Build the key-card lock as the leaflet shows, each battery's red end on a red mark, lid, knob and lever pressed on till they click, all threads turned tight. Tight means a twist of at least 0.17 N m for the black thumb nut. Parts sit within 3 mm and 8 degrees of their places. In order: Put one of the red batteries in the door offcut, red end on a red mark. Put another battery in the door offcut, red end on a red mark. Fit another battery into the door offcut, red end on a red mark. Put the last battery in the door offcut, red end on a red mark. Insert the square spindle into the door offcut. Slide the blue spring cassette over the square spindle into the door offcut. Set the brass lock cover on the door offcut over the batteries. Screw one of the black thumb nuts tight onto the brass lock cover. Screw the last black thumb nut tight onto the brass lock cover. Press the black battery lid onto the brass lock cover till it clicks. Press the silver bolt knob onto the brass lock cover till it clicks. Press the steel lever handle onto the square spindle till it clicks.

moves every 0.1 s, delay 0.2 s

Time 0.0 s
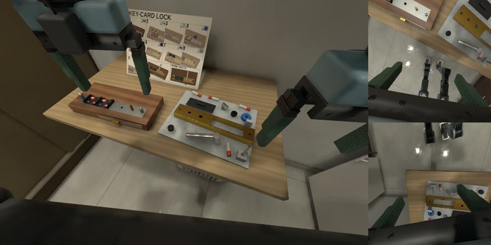C552 R546550272501600499400501509110e620510259 L468543299500600501600500491110e395507282 E505552

hold
B500501500
B500504501
B501507502
B501511503
B502514504
B502517505
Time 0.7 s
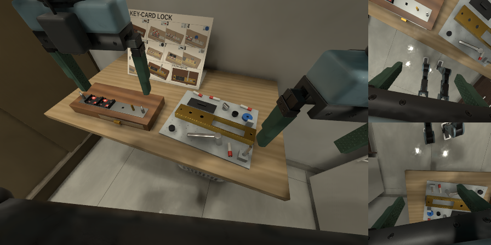C552 R546550272501600499400501509110e620510259 L468543299500600501600500491110e394507283 E505552

B502521506
B503524506
B503526507
B503529508
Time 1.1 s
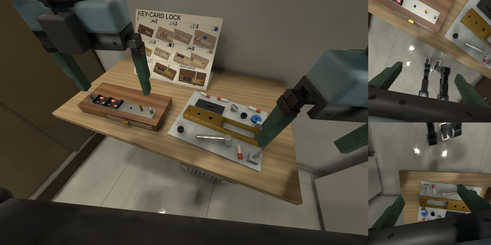C552 R546550272501600499400501509110e620510259 L468543299500600501600500491110e394506282 E505552

B503531509
B504533509
B504535509
B504536510
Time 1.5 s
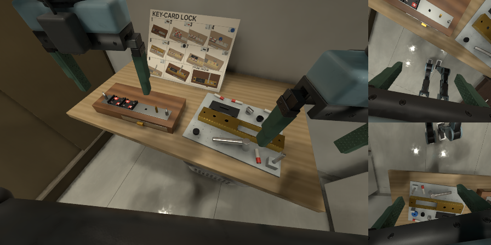C552 R546550272501600499400501509110e620510259 L468543299500600501600500491110e394506282 E505552

B504537510
B504538510
B504539510
B504538511
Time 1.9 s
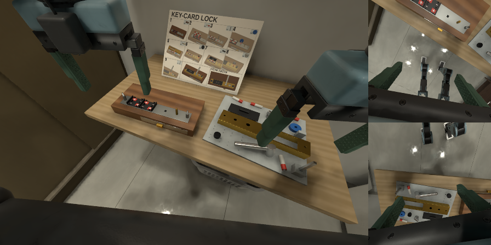C552 R546550272501600499400501509110e620510259 L468543299500600501600500491110e394507282 E505552

B504538511
B504538510
B504537510
B503535510
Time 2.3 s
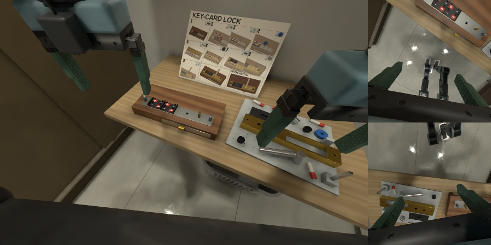C552 R546550272501600499400501509110e620510258 L468543299500600501600500491110e395507282 E505552

B503533509
B503532508
B503530508
B503528508
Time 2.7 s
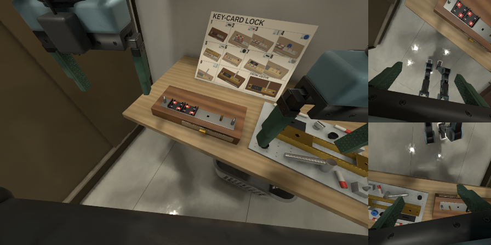C552 R546550272501600499400501509110e620510258 L468543299500600501600500491110e395507282 E505552

B503525507
B503522506
B502519505
B502515504
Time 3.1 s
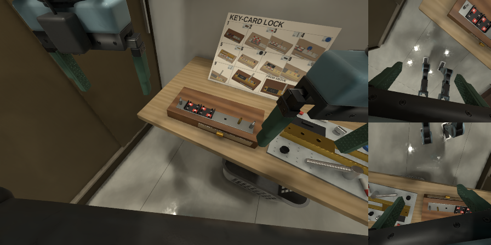C552 R546550272501600499400501509110e620510258 L468543299500600501600500491110e395507282 E505552

B501512503
B501509503
B501505502
hold
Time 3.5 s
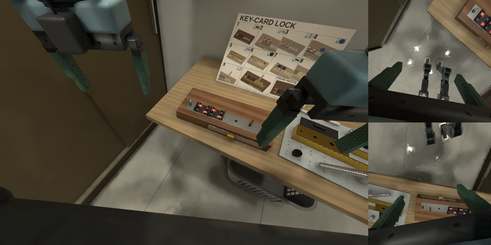C552 R546550272501600499400501509110e620510258 L468543299500600501600500491110e395507282 E505552

hold
hold
hold
hold
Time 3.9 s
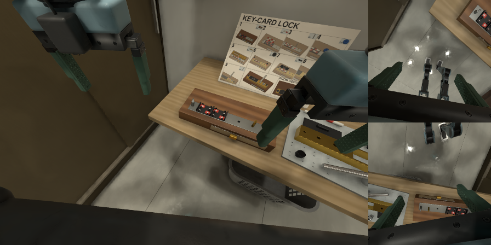C552 R546550272501600499400501509110e620510258 L468543299500600501600500491110e394507282 E505552

hold
hold
E497499
E480496
E450490
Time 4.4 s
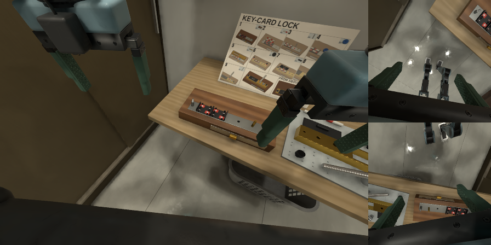C552 R546550272501600499400501509110e620510259 L468543299500600501600500491110e394507282 E505552

E416483
E389478
E376476
E381477
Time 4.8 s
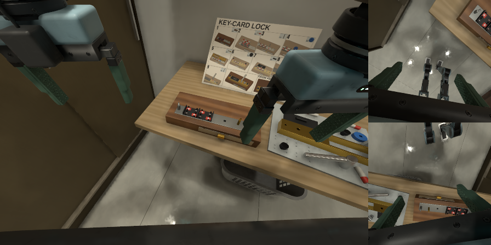C550 R538551279501600500400501492110e613511278 L456544292500600501600500508110e387507263 E495550

E402481
E437487
hold
hold
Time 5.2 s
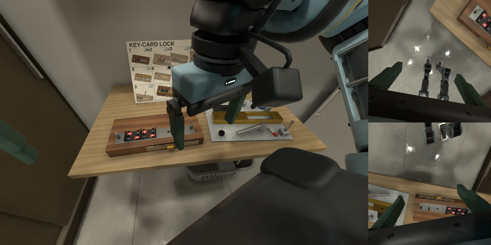C544 R509553291501600500417501444110e574513326 L431546262500600501583500556110e385509202 E466545

hold
hold
hold
hold
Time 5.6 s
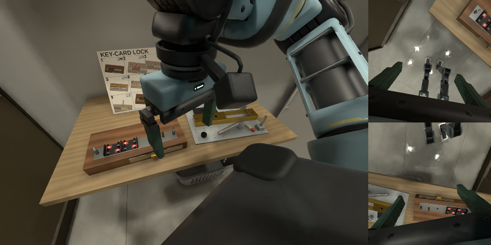C543 R502554291501600500424501435110e563514334 L427546254500600501576500565110e388510189 E460543

R502502506500503500460
R504505514500507500460
R508510527500514500460
R511514538500520500460
R513517545500524500460
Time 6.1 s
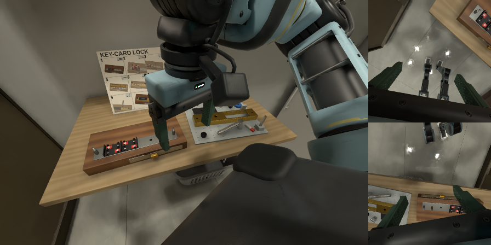C543 R503555295501600500419501441088e565515334 L427546254500600501576500565110e388510189 E460543

R514518549501525500464e534517498
R515519549501525500500
R515518549501526500500
R514518550500526500500
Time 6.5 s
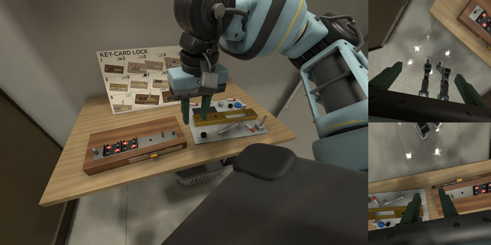C543 R509563315501600500404501474031e579524335 L427546254500600501576500565110e388510189 E460543

R514518550500526500500
R514518549501526500500
R514519549501526500500
R514518549501526500500e507507498
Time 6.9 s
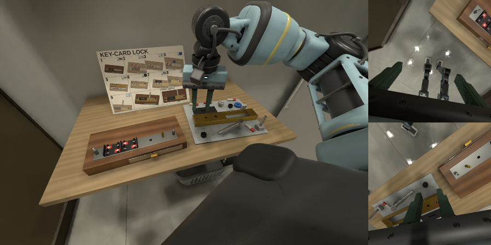C543 R515571337501600499401501513030e589531333 L427546254500600501576500565110e388510189 E460543

R514518549501526500500e504505499
R513519549501525500500e502506500
R514521548501525500500e497504502
R513522548501526500500
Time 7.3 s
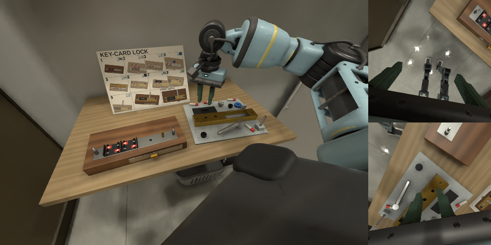C543 R521579358501600499414501550030e592535332 L427546254500600501576500565110e388510189 E460543

R512522547501526500500
R512525546501526500500
R512526546501526501500
R511526544501525501500
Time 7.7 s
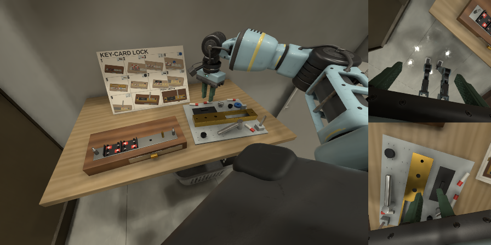C543 R528589379501600499440502580030e590538334 L427547254500600501576500565110e388510189 E460543

R510526542501523500500
R508522535501520500500
R506518528501516500500
R503512519501511500500
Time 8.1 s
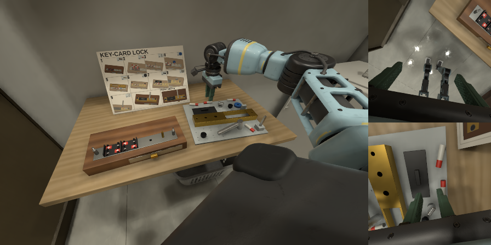C543 R533601397501600499473501596030e581542337 L427547254500600501576500565110e388510189 E459543

R501507511501506500500
R500502505
R499500502500501501500
hold
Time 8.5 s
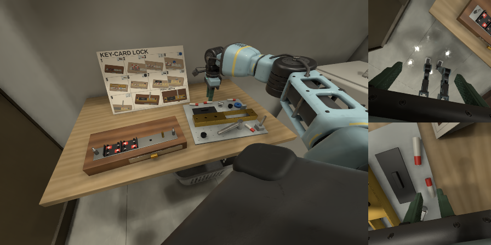C543 R535605405501600499487501599030e574544339 L427547254500600501576500565110e388510189 E460543

hold
hold
hold
R499508500500498500500
R498516500500497500500
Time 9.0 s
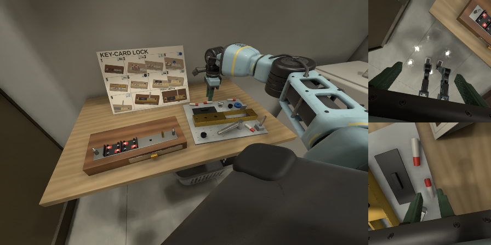C543 R535605405500600499488501599030e574545339 L427547254500600501576500565110e388510189 E460543

R498518500500498500500
R499514500
R500508500
R500502500
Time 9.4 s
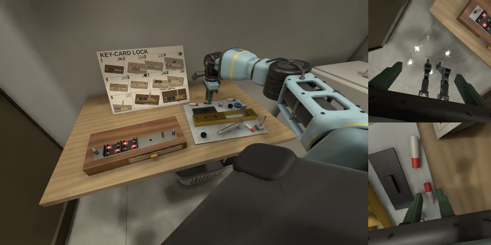C543 R534611405500600499485501599030e573547339 L427547254500600501576500565110e388510189 E460543

hold
R499500500500500500470
R500500500
hold
hold
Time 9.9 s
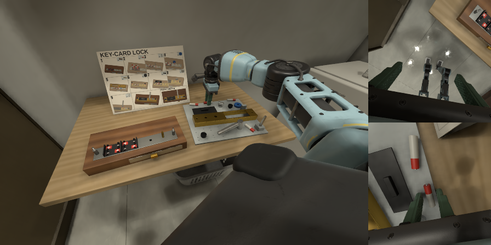C543 R534613405500600499485501599022e572548339 L427547254500600501576500565110e388510189 E460543

hold
hold
R498493499
R495484496500499500500
R486476487
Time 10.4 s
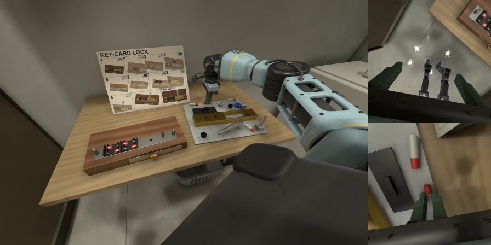C543 R534613405500600499485501599013e573548339 L427547254500600501576500565110e388510189 E460543

R476471478500498500500e508483497
R469471471500498500500
R465475467500498500500
R462482465500498500500
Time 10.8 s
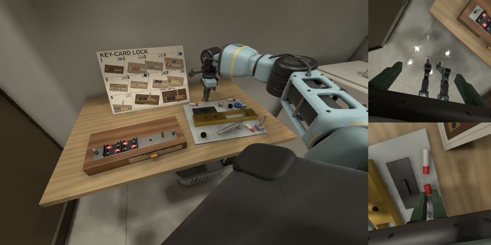C543 R528603399500600500483500599013e575543339 L427547254500600501576500565110e388510189 E460543

R460487464499497500500
R459492463499497500500
R459497463500498500500e484495503
R459499462500498500500e481495501
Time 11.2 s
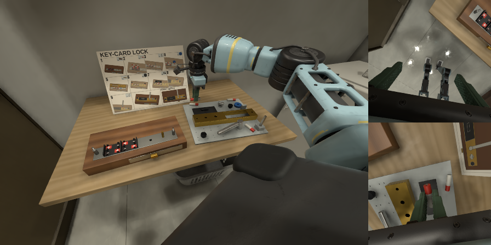C543 R512594384501600500479500598013e573539339 L427546254500600501576500565110e388510189 E460543

R459500462499498500500e477495501
R459501462499498500500e473497502
R459500463500497500500e472498501
R459499462500497501500e469497500
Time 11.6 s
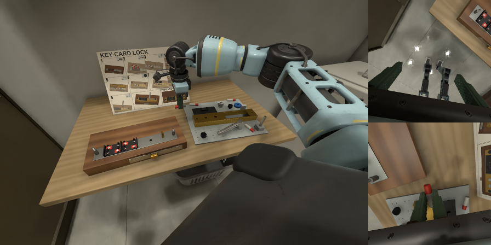C543 R494594368501600500476500597013e565537340 L427547254500600501576500565110e388510189 E459543

R459500462500498501500e468496498
R459500462500498500500
R459500462500497500500
R459501463
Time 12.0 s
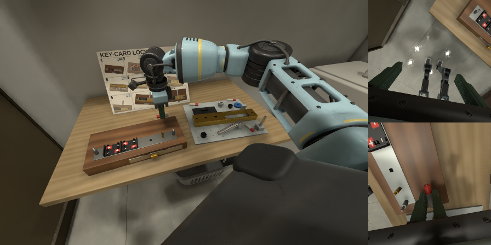C543 R476594351501600500473500596013e551535340 L427547254500600501576500565110e388510189 E460543

R461503465499498500500
R467504469499498500500
R473505475500498501500
R482505483e481498493
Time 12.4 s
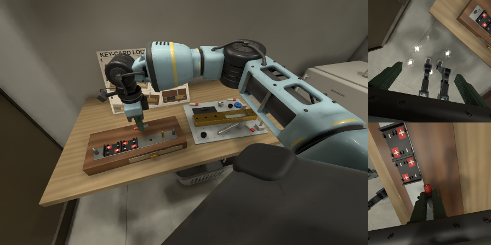C543 R458594335501600500469500595013e534535336 L427546254500600501576500565110e388510189 E460543

R490505491e490499496
R496503496
hold
hold
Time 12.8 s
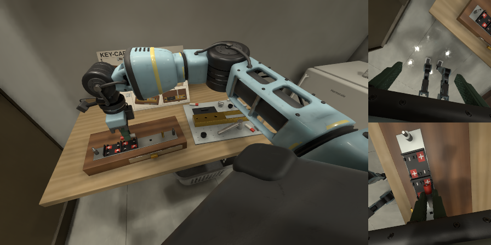C543 R450596327501600500468500595013e526535333 L427546254500600501576500565110e388510189 E460543

hold
R500507501
R500513501
R500514501
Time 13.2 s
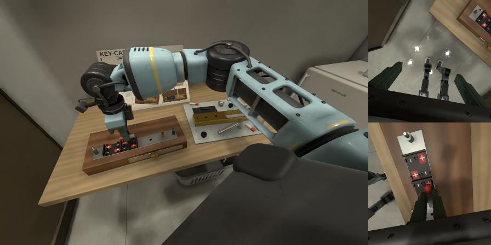C543 R450596327500600500468500595013e526535333 L427546254500600501576500565110e388510189 E460543

R500510500
R500506500
hold
hold
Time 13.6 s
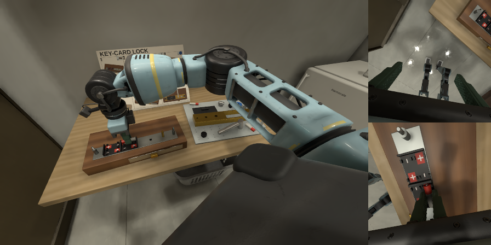C543 R450601327501600500468500595013e525538333 L427546254500600501576500565110e388510189 E460543

R500501500500500499510
R500501500500500499508
hold
hold
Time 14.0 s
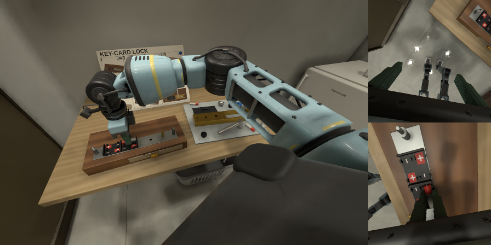C543 R450601327501600500468500595021e525538333 L427546254500600501576500565110e388510189 E460543

R500496500
R500489500
R508486506
R522488516500501501500
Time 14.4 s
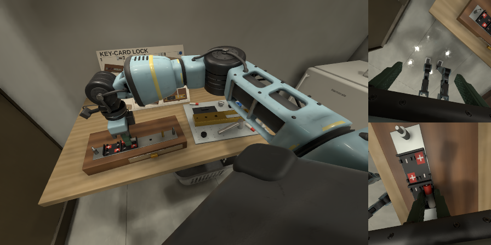C543 R450601327502600500468500595021e525538333 L427546254500600501576500565110e388510189 E460543

R534493525500502501500
R541497530500503500500
R544499531500503499510e542497510
R544500531500503500500
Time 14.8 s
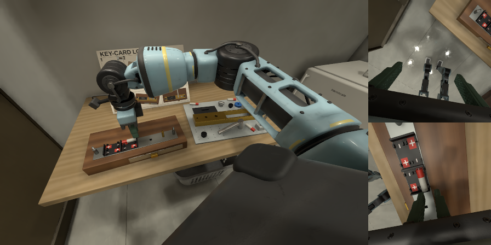C543 R458596333500600500469500595021e534535337 L427546254500600501576500565110e388510189 E460543

R543500531500503500500
R544501531500503499500
R544500531500503499500
R544500531500503500500
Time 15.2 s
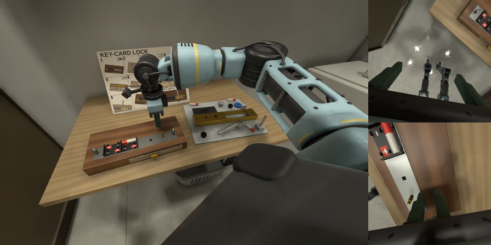C543 R477597347500600500474500596021e553536340 L427546254500600501576500565110e388510189 E460543

R544500531500503500500e536502497
R544500531500503500500e533501496
R544500531500503500500e530502494
R544501531500503499500e527504494
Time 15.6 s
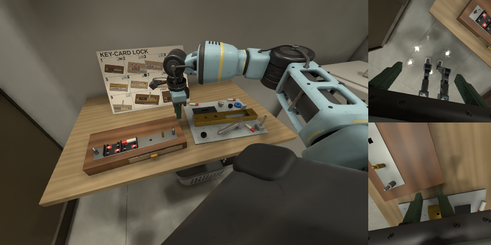C543 R497597360500600500478500598031e570538339 L427547254500600501576500565110e388510189 E460543

R544500531500503499500e524503494
R544499531500503500500e522503492
R544499531500503500500e519502493
R544500531500503500500e516502494
